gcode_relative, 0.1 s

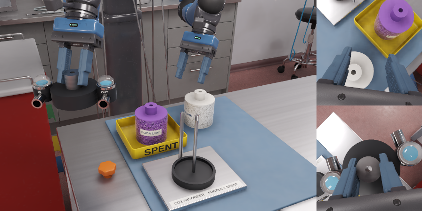R 558 -341 264, 41 -32 -86, -62 -78 0, 35. L 460 4 163, 31 -44 -84, -82 -58 0, 58. Base. Camera 1210 -449 555, -79 37 -49, 42 91 0

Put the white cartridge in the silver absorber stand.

T1 G91 G1 X0.0 Y0.0 Z0.0 A0.0 B0.0 C0.0 S23.7
T2 G91 G1 X-1.6 Y12.3 Z0.4 A-0.2 B-0.4 C1.2 S58.5
